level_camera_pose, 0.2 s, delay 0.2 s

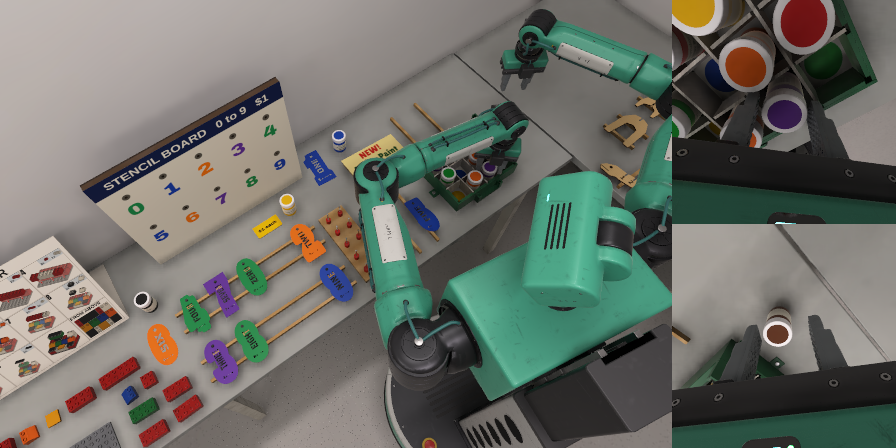R 444 1086 973, -1 100 4, 100 1 2, 47. L 357 1158 740, -1 100 0, 98 1 -18, 48. Base. Camera 1221, -6 89 45, 100 7 0
R611771493499600504600501502047 L589790435499600500598501482048 B500500500

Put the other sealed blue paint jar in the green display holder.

R585773488497600508599502514055 L581780434499600500599501487048
